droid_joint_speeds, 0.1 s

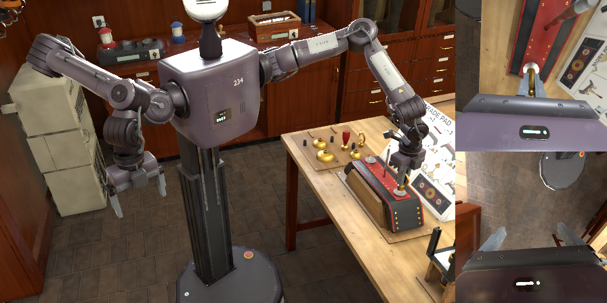R joints 29 136 -15 134 -73 42 122, 284 -394 408, 0 0 -100, 0 100 0, 110. L joints -61 130 26 84 -50 22 112, 505 431 168, 0 0 -100, 17 99 0, 9. Torso joints 834. Base. Camera 1049 -622 1061, -69 45 -57, 59 81 -7

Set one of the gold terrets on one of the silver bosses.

[0.00, 0.00, 0.00, 0.00, 0.00, 0.00, 0.00, 0.00, -0.06, 0.02, 0.01, -0.03, 0.04, 0.00, 0.01, 1.00, 0.000, 0.000, 0.000, 0.00]
